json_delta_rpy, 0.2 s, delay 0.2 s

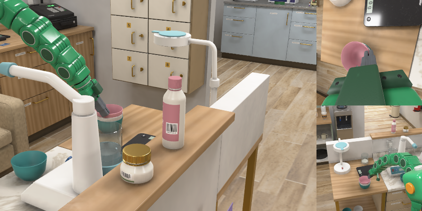R 755 201 101, 43 31 -85, 30 -93 -19, 2. Camera 1594 -903 663, -45 82 -36, 87 49 1

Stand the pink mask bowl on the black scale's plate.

{"arm": {"position": {"x": -0.4, "y": 0.1, "z": 2.9}, "grip": 0.00}}
